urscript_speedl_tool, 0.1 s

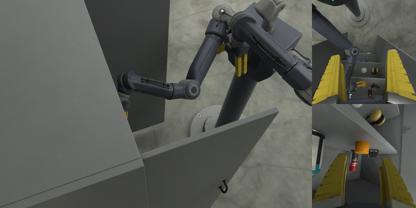R -219 1435 649, -35 51 -79, 91 0 -41, 88. L 322 1173 841, 0 100 0, 52 0 -86, 110. Camera 2621, 0 88 48, 100 0 0

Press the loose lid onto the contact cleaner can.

speedl(in_tool([0.017, -0.003, 0.047, 0.34, -0.18, 0.11]), a=5) # right
rq_move(51) # right
speedl(in_tool([0.000, 0.000, 0.000, 0.00, 0.00, 0.00]), a=5) # left
rq_move(0) # left
